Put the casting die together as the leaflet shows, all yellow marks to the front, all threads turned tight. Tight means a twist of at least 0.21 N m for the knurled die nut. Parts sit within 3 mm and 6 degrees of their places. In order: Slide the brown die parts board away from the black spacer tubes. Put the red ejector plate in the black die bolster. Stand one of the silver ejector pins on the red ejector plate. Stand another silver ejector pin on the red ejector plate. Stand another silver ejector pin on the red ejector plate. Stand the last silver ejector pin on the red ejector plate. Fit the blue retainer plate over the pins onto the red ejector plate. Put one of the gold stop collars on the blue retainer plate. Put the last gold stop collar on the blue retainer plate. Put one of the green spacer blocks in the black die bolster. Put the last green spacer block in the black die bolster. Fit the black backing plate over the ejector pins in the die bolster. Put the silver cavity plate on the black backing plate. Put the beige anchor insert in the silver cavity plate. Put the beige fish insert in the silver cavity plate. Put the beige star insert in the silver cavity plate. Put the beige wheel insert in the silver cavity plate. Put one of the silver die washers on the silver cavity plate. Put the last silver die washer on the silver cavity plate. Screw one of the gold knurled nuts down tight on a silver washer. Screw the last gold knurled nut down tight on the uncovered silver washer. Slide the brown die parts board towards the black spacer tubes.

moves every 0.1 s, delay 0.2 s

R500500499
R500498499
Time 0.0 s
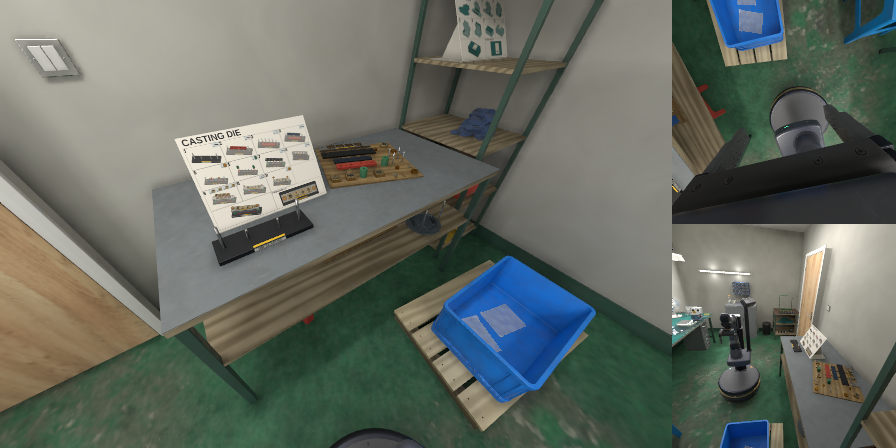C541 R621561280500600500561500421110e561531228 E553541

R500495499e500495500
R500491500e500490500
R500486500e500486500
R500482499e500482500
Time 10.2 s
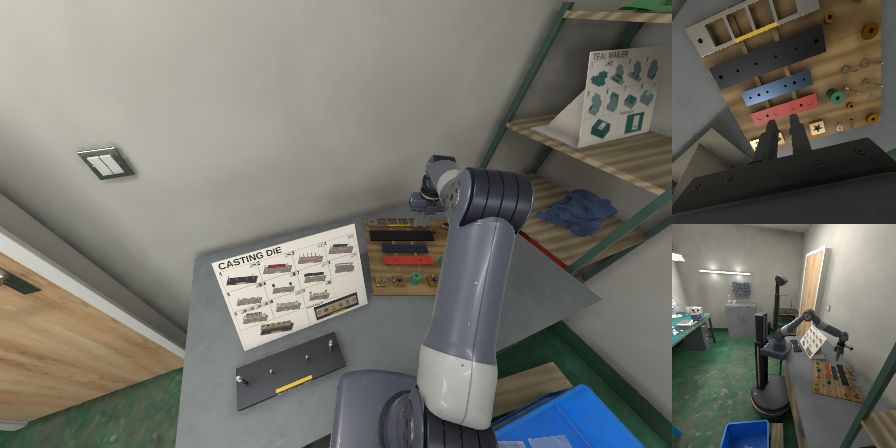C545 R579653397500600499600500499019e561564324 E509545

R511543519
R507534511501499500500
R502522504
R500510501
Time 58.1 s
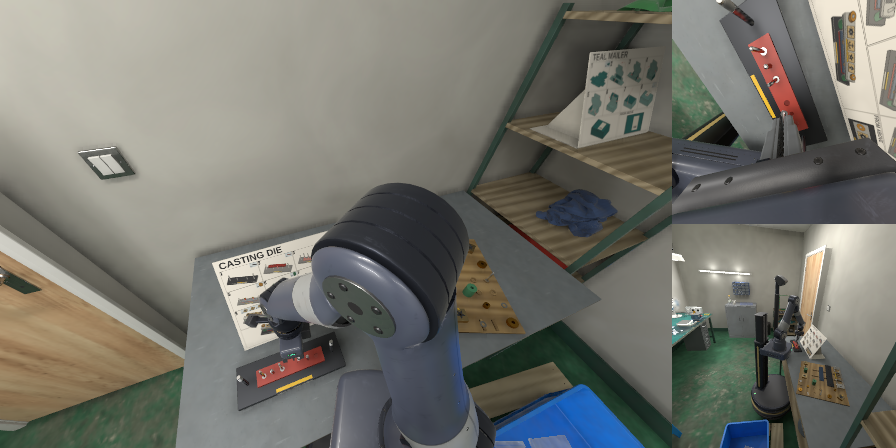C545 R476670295503599486478514597004e509539278 E509545

R500507500
hold
hold
hold
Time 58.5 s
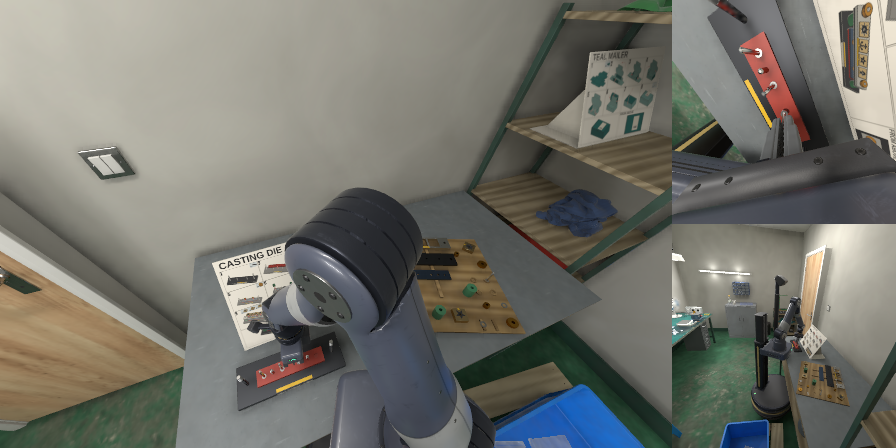C545 R476674295502599486478514597004e506541281 E509545

hold
hold
R502499500
hold
R502500500
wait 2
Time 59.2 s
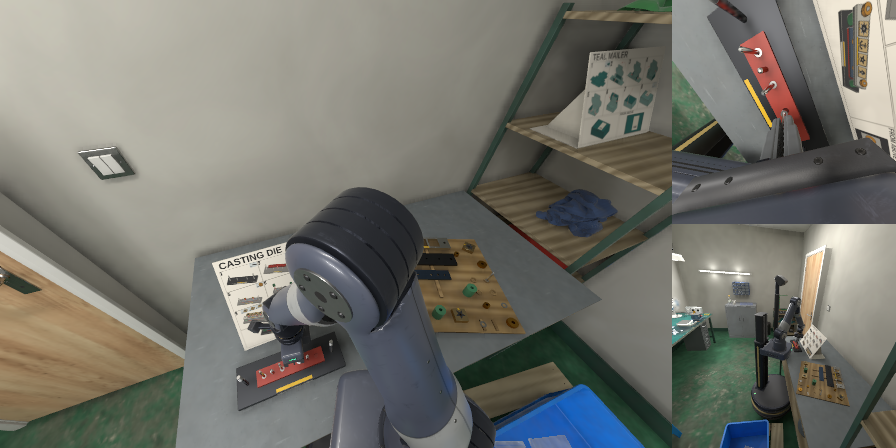C545 R476674295502599486478514597004e506541281 E509545

R501502500
R501505501499500501500
R501504501
R501503500
R501502500
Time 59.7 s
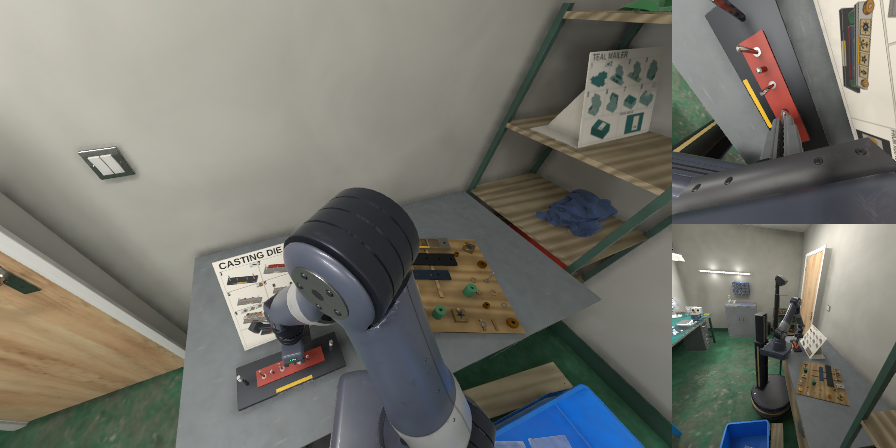C545 R476676295502599486478514596004e505542282 E509545

R501501501502500500500
R501500500505500501500
R501501498508500501500
R501501497509500502500
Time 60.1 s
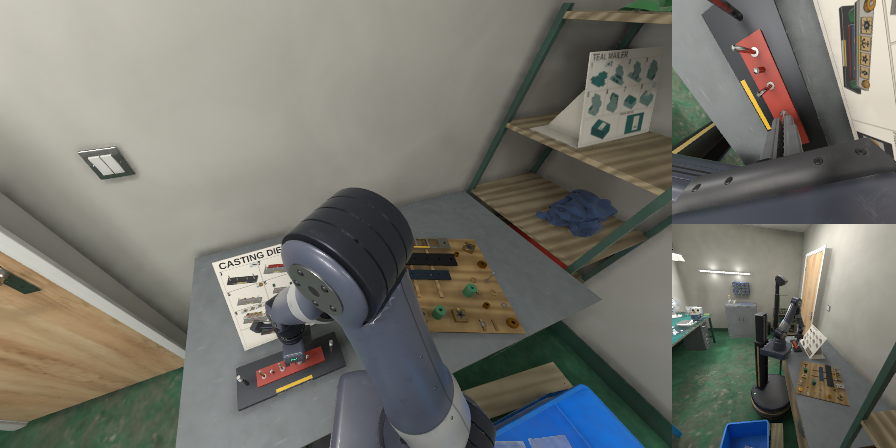C545 R476677295501599487478513597004e505542281 E509545

R501501497507500502500
R501500498504500501500
hold
R501500500
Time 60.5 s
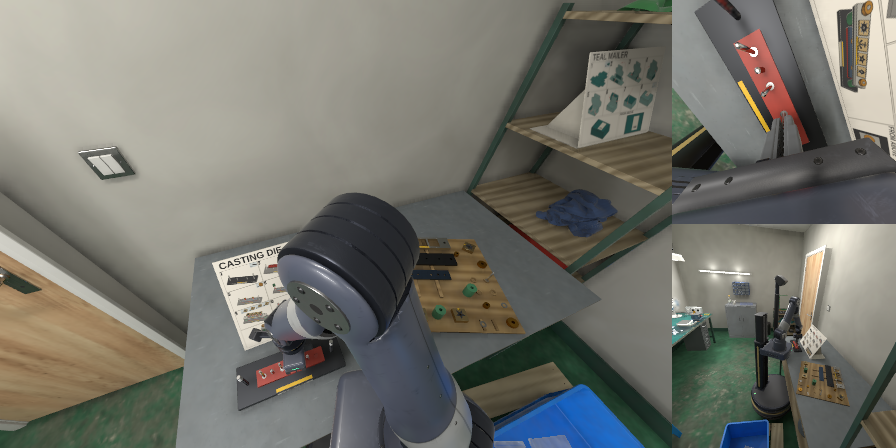C545 R476677294499600499478501597004e505541278 E509545

hold
R501500500500500500510
hold
hold
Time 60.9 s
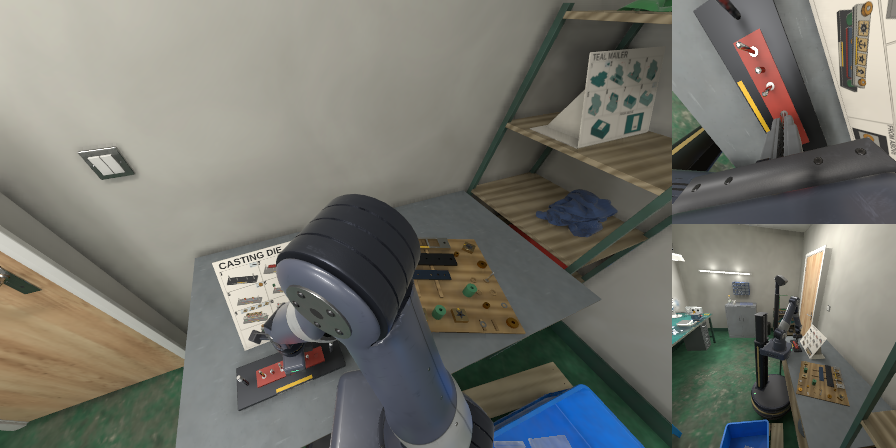C545 R476677294499600499478501597005e505541278 E509545

hold
hold
hold
R504480501500500501503
R511463504
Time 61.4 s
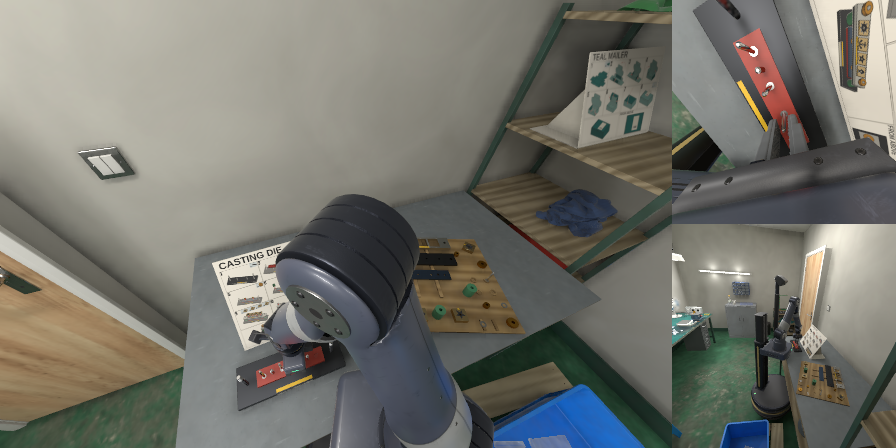C545 R476677294499600499478501597014e505541278 E509545

R532463512
R552476521500500499500
R562488525500501499500
R564497526
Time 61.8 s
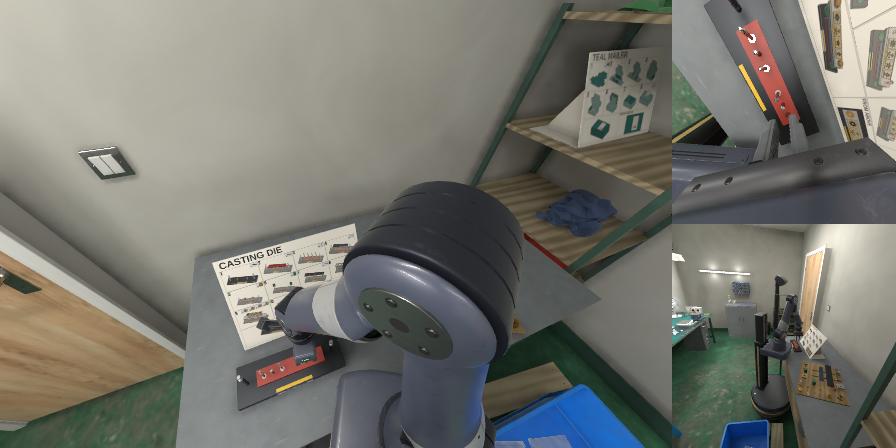C545 R489664300498600499478501598017e523532272 E509545

R566500527501501499500
R567501527501502499500
R567501526
R566501526501501499500
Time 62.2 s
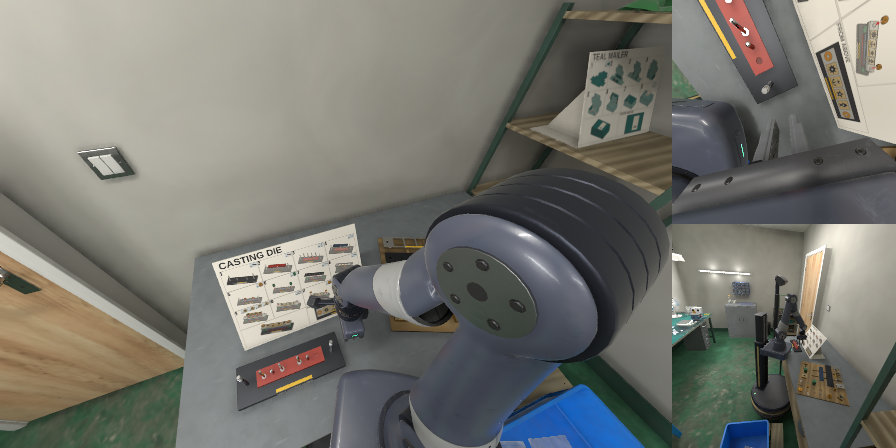C545 R516663311498600499480501598017e535531274 E509545

R567501527501501498500
R566501526500501498500
R568501527500502498500
R566501526
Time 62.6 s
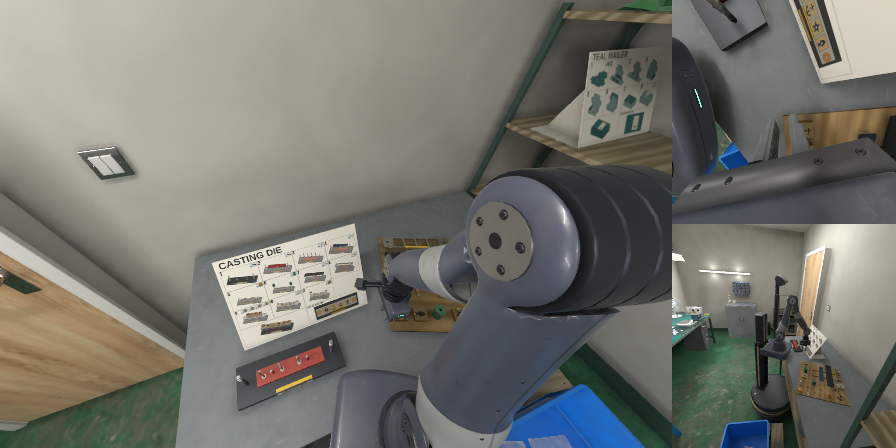C545 R545663323499600499482500598017e545532280 E509545

R565501526
R566502526501501499500
R567502526
R567501526500502499500
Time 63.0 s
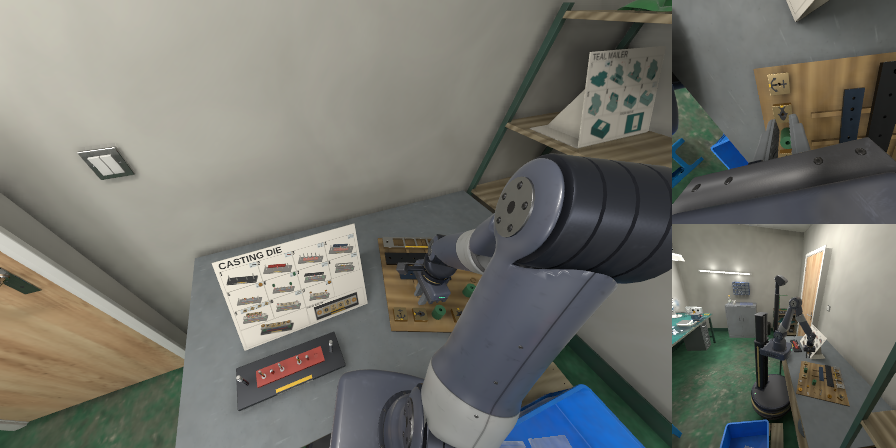C545 R572663334499600500484500599017e557536288 E509545

R566501526
R566501527500501498500
R565502526
R565502526501501499500
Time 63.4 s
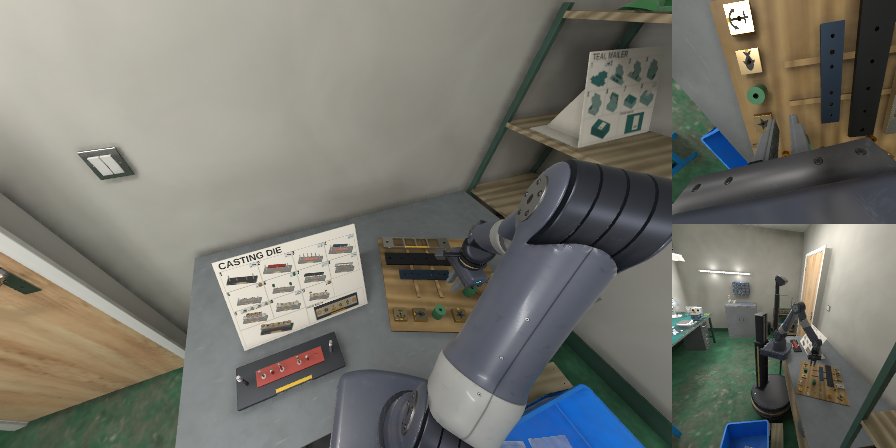C545 R601664346500600500486500599017e571543297 E509545

R565502526501502499500
R565502526
R560504524
R552508521
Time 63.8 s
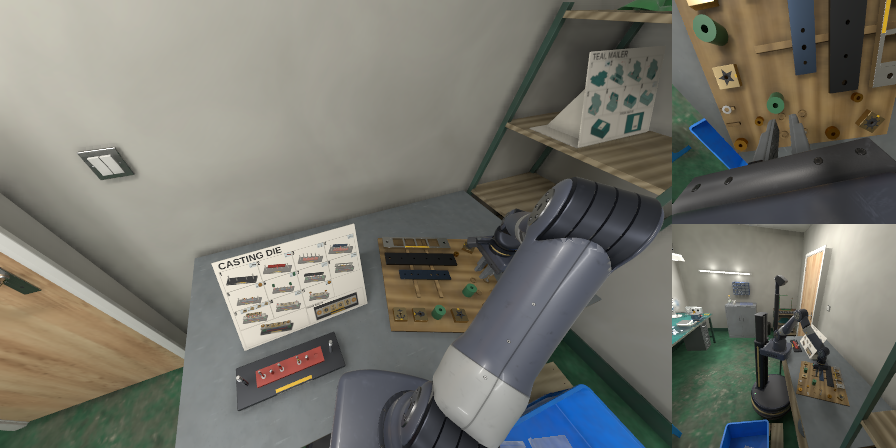C545 R629664357500600500488500599017e585556305 E509545

R533514513
R514517506
R503511501
hold
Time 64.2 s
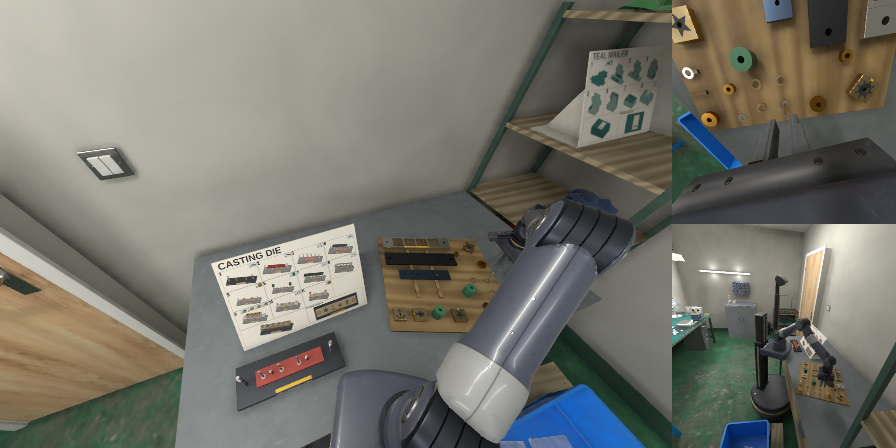C545 R644670363500600500488500599017e595568310 E509545

hold
hold
hold
hold
hold
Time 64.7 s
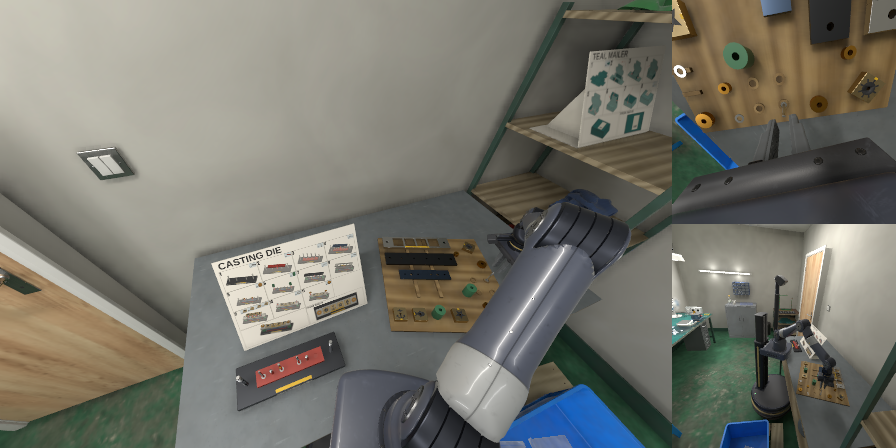C545 R644671363501600500488500599017e595568310 E509545

R499499499
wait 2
R499515499500501500500
R500530499499501500500
R500526499
R500512500
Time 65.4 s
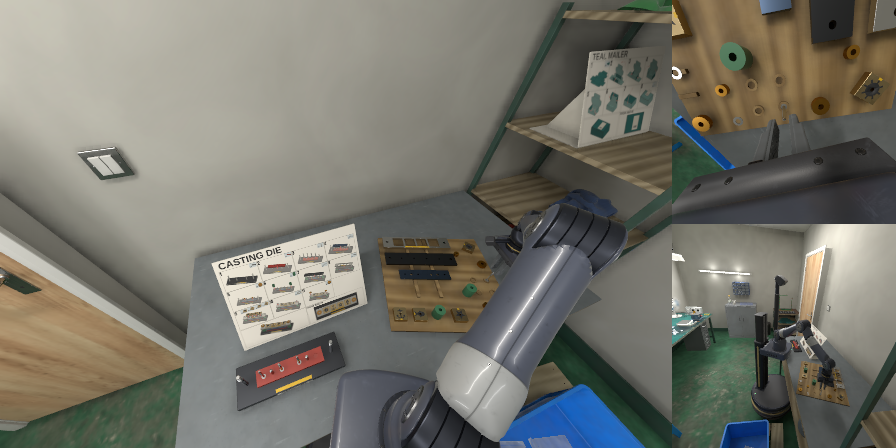C545 R644678363500600499489501599017e596572312 E509545

R499505499
hold
hold
hold
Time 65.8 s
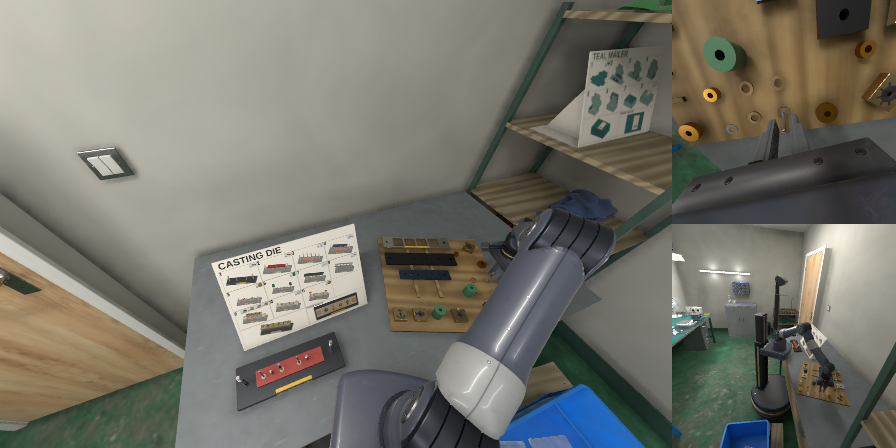C545 R644681363501600499489501599017e597574313 E509545

R500499499500500500482
hold
hold
R499499499
hold
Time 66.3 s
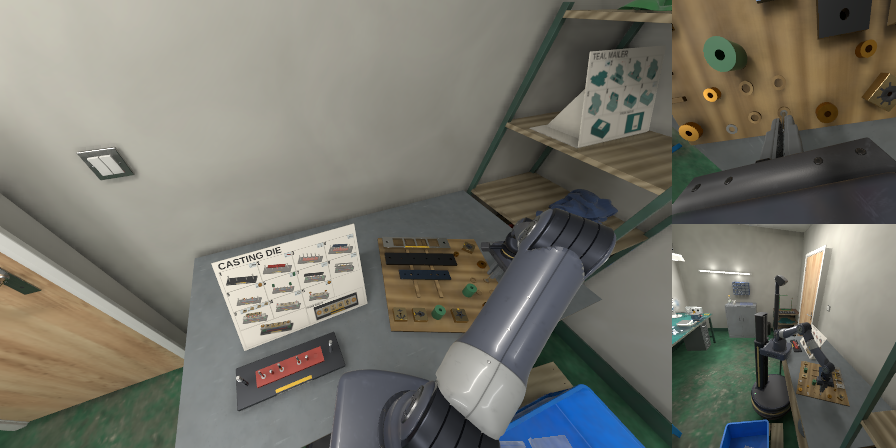C545 R644681363501600499489501599005e597574313 E509545

hold
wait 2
R497481498
R492463496
R474460489
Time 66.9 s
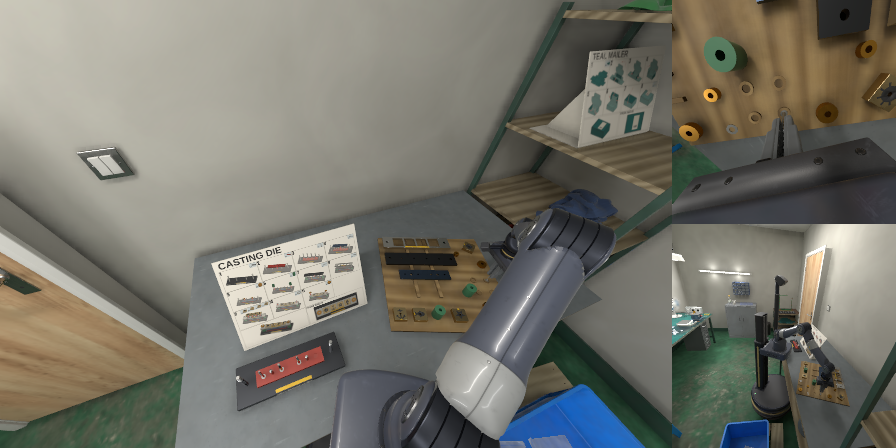C545 R644679363501600499489501599004e596572312 E509545

R455469482
R444478478499500500500
R441487475498500500500
R438492474
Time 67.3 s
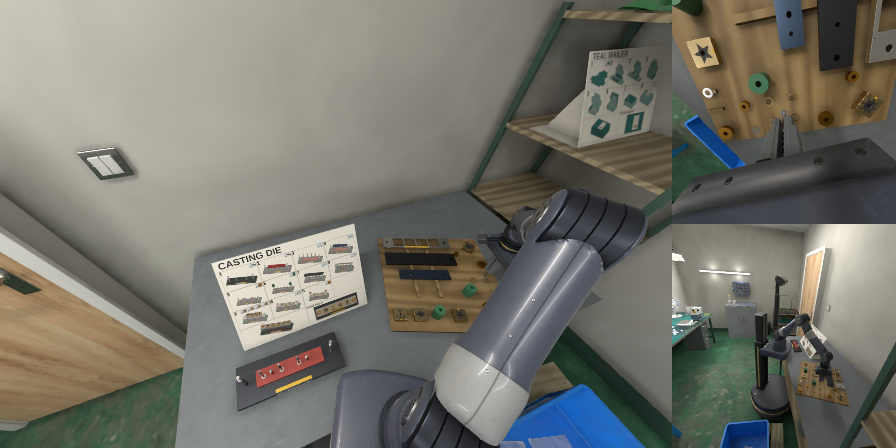C545 R627665357501600499489501599004e584555305 E509545

R440493475498501501500
R439493475498501501500
R439493476
R439493475498500500500
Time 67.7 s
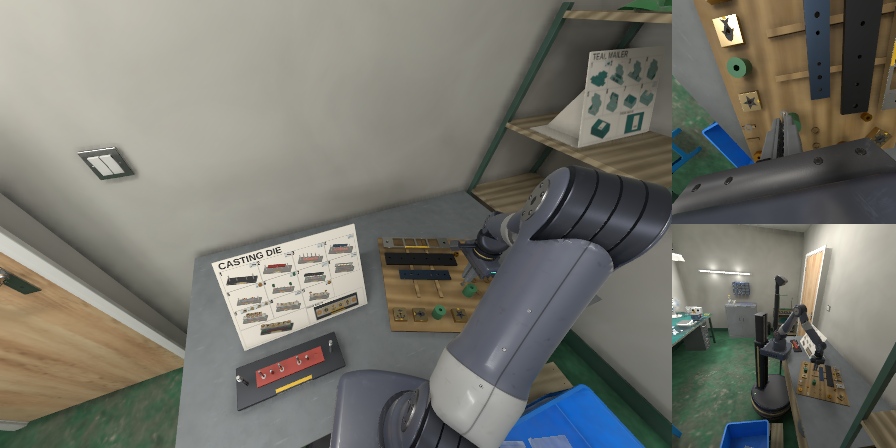C545 R601661345501600496489504599004e569543296 E509545

R439493475
R439493476498500501500
R438493475
R438493475498501501500
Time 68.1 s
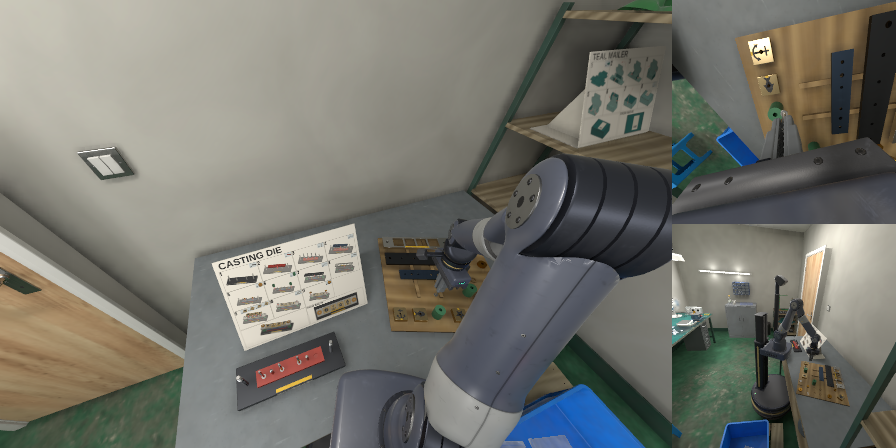C545 R574658335502600494489506599004e556535287 E509545

R439493476498501501500
R439493476498500501500
R439493476498500501500
R438493476
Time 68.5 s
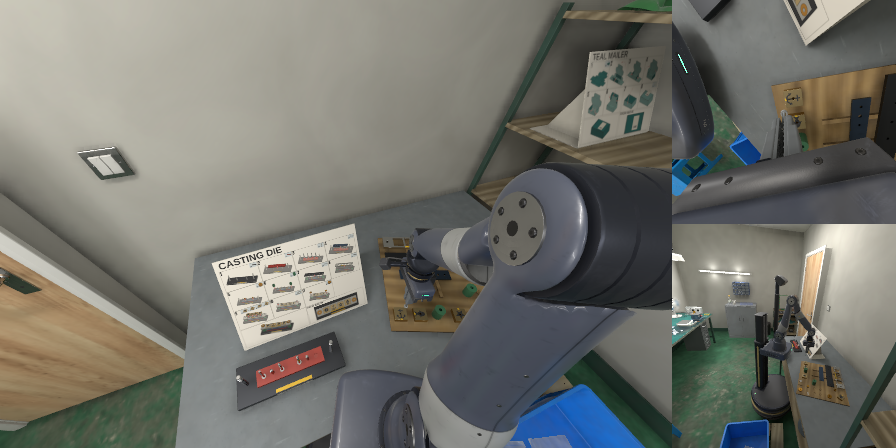C545 R548655324502600492490508599004e545531276 E509545

R439493476498500501500
R438493475498501501500
R438493475498501501500
R438494476498500501500
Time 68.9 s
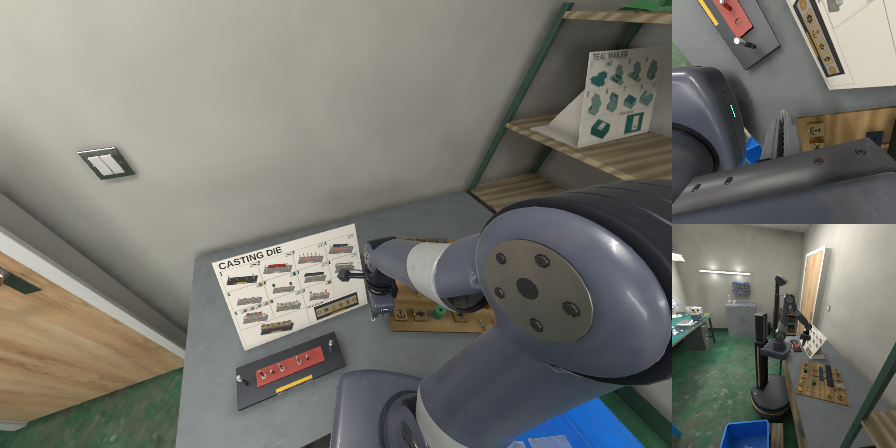C545 R521652313502599490491510599004e539529268 E509545

R438498476497500501500
R442512478
R449526481
R468539488499501501500
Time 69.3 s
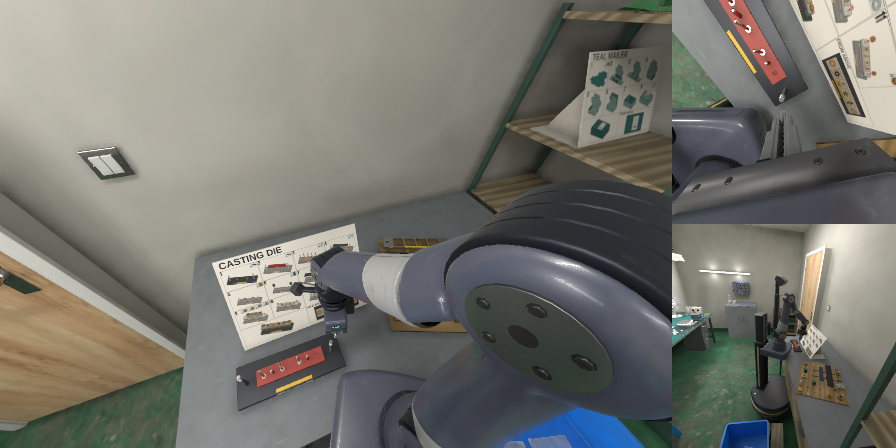C545 R496653302503599488491513599004e531530269 E509545

R487546496
R497539500499500501500
R500526501
R501513501
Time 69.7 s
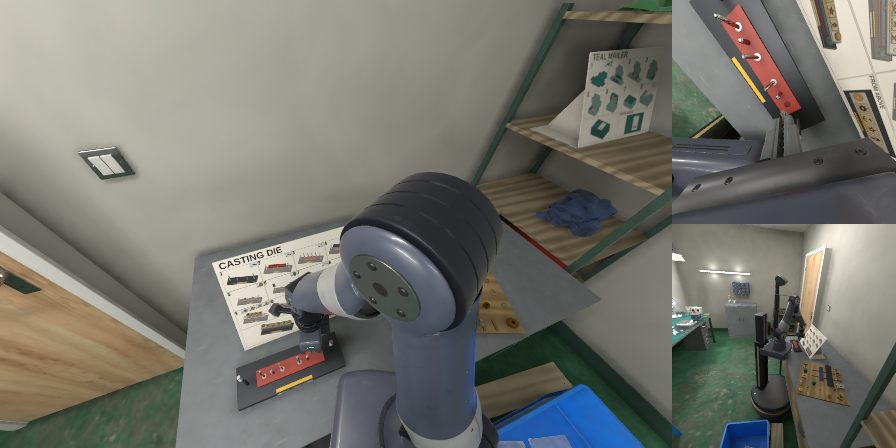C545 R487671299502599486491514599004e515537281 E509545

R501506500
hold
hold
hold
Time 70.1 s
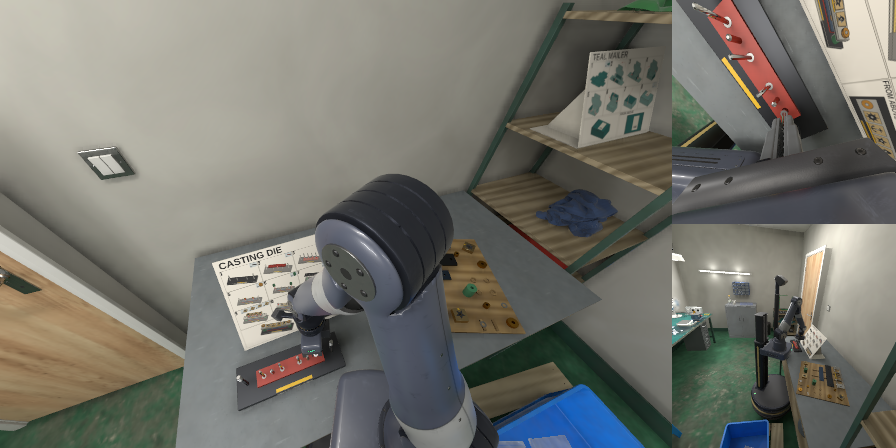C545 R487674299502599486491514599004e512539284 E509545

hold
hold
R502500500
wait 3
R501502499
R501505499
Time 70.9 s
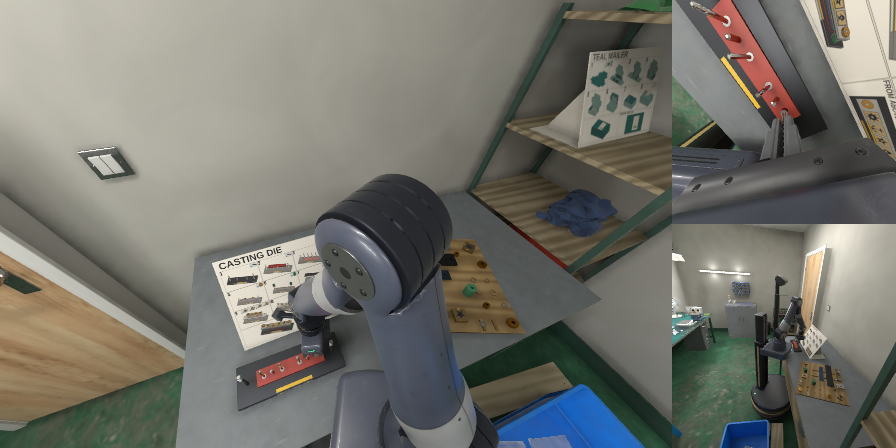C545 R488675299502599486491514599004e512539284 E509545

R501504499
R501502500
R501501501
R501501501502500501500
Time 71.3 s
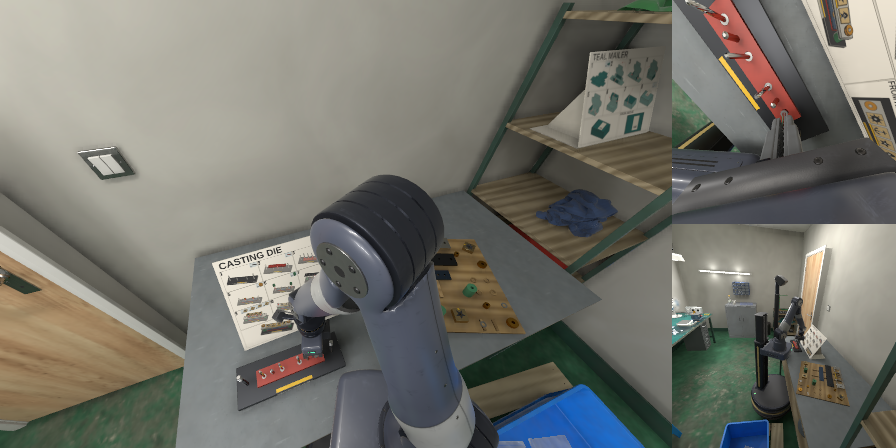C545 R488676299502599486491514599004e511540285 E509545

R501501500505500501500
R501501498507500501500
R501501497508500500500
R501501497508500501500
